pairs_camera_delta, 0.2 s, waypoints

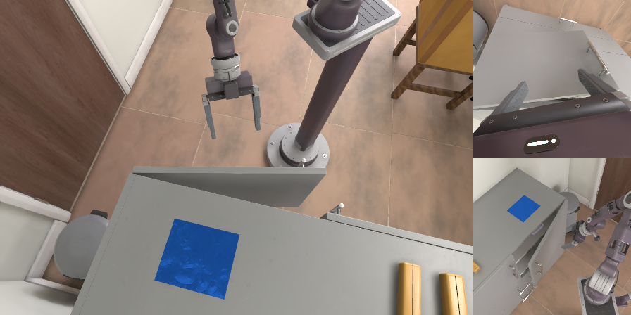R -3 -76 760, 13 84 52, 98 -19 7, 110. Camera 1537, -1 -39 -92

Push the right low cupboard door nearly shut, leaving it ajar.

done
